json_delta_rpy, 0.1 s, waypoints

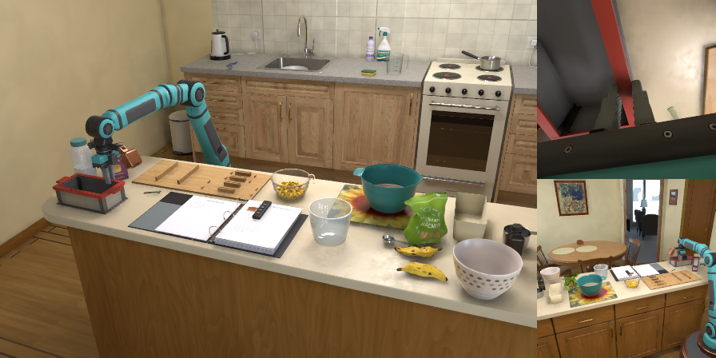R 816 -13 989, 0 0 -100, -100 -10 0, 15. Base. Camera 2072 1459 1851, -78 -45 -44, -49 87 -4

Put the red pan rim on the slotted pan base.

{"arm": {"position": {"x": 0.1, "y": 0.0, "z": -0.3}, "rotation": {"roll": 0.1, "pitch": -0.1, "yaw": -0.1}, "grip": 0.28}, "base": {"forward": 0.3, "left": -0.6, "turn_left": 0.0}}
